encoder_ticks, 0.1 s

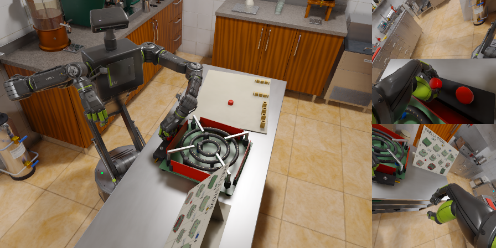R joints 129 67 -97 115 89 -85 49, 439 -284 1167, 0 0 -100, 100 0 0, 24, tips 15 28 125, 23 66 125, 6 66 125, -10 40 66, -22 39 59. L joints 85 21 -85 71 115 -74 -64, 506 18 957, 3 3 -100, 32 95 4, 24, tips 14 -26 124, 25 -64 125, 5 -65 124, -10 -43 55, -22 -42 51. Torso joints 411. Base. Camera 1362 -596 1948, -58 49 -65, 63 78 3
3521,2807,941,3361,3056,1081,2602,24,15,28,125,23,66,125,6,66,125,-10,40,66,-22,39,59,3021,2291,1085,2853,3359,1202,1324,24,14,-26,124,25,-64,125,5,-65,124,-10,-43,55,-22,-42,51,411,0,0,2048

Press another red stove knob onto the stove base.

3520,2805,940,3358,3055,1082,2600,24,14,27,125,23,66,125,6,66,125,-10,40,66,-21,39,59,3009,2289,1079,2847,3351,1207,1316,9,16,-48,117,22,-54,122,6,-54,121,-10,-43,56,-21,-42,51,411,0,0,2048
